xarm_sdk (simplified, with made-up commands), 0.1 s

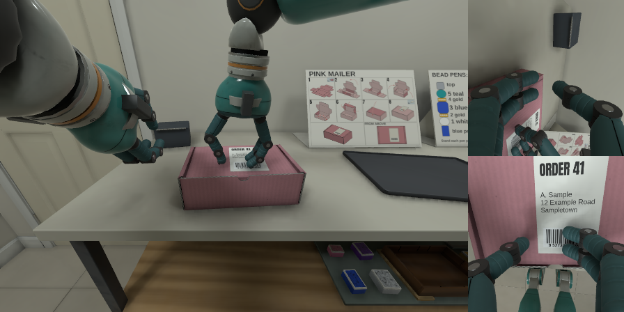R 498 -6 913, 14 9 -99, 8 -99 -8, 39, tips 0 -29 146, 12 27 147, -12 27 146. L 475 141 969, 87 7 -50, 50 3 87, 16, tips 0 16 145, 12 -16 147, -12 -16 146. Base. Head 0 25. Camera 199 0 1054, 91 0 -42, 0 -100 0
right.set_servo_cartesian([497.7, -5.6, 912.6, -175.2, -8.3, 4.1])
right.set_gripper_position(263)
right.move_thumb(0.0, -28.7, 145.7)
right.move_index(11.5, 27.5, 146.8)
right.move_middle(-11.5, 27.2, 145.9)
left.set_servo_cartesian([474.6, 141.0, 969.1, 119.8, -0.1, 94.3])
left.set_gripper_position(105)
left.move_thumb(0.0, 16.4, 145.0)
left.move_index(11.5, -16.4, 146.7)
left.move_middle(-11.5, -16.3, 146.5)
base.move(0.0, 0.0, 0.0)
head.move(-0.1, 24.9)

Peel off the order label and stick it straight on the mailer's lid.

right.set_servo_cartesian([496.6, -4.9, 904.7, -174.6, -8.2, 3.9])
right.set_gripper_position(268)
right.move_thumb(0.0, -28.4, 145.6)
right.move_index(11.5, 27.6, 146.7)
right.move_middle(-11.5, 29.2, 148.0)
left.set_servo_cartesian([475.2, 141.4, 969.9, 119.8, -0.1, 94.3])
left.set_gripper_position(107)
left.move_thumb(0.0, 16.0, 144.9)
left.move_index(11.5, -15.9, 145.9)
left.move_middle(-11.5, -16.7, 146.3)
